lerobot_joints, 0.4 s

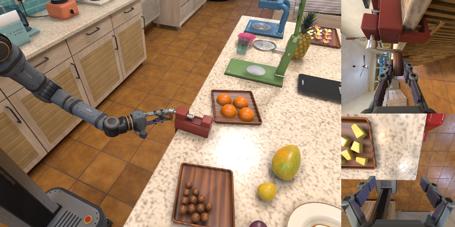R joints 54 0 58 0 -112 0, 642 -215 104, 0 0 -100, 0 -100 0, 106. L joints -16 24 97 -64 -52 12, 487 506 5, 65 75 -14, -1 -18 -98, 23. Torso joints 777. Camera 782 -64 651, -30 65 -70, 91 41 -1
{"right_j1.pos": 54.1, "right_j2.pos": 0.0, "right_j3.pos": 58.4, "right_j4.pos": 0.0, "right_j5.pos": -112.4, "right_j6.pos": 0.0, "right_grip.pos": 100, "left_j1.pos": -16.3, "left_j2.pos": 24.2, "left_j3.pos": 97.3, "left_j4.pos": -63.8, "left_j5.pos": -51.6, "left_j6.pos": 12.2, "left_grip.pos": 22, "t1.pos": 776.9}

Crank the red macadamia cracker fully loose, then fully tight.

{"right_j1.pos": 53.7, "right_j2.pos": 0.3, "right_j3.pos": 59.1, "right_j4.pos": 0.3, "right_j5.pos": -112.7, "right_j6.pos": -0.2, "right_grip.pos": 100, "left_j1.pos": -20.4, "left_j2.pos": 43.5, "left_j3.pos": 106.2, "left_j4.pos": -45.7, "left_j5.pos": -60.3, "left_j6.pos": 11.7, "left_grip.pos": 18, "t1.pos": 777.5}
